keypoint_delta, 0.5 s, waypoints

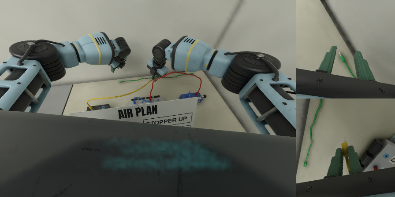R 40 447 463, -11 98 14, 73 18 -65, 13. L -225 441 552, -45 85 28, 54 0 84, 38. Base. Head 6 55. Camera 573, 0 82 57, 100 0 0

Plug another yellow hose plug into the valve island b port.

R486501480438481419417476431 L507500500499495505499497505 B500500500
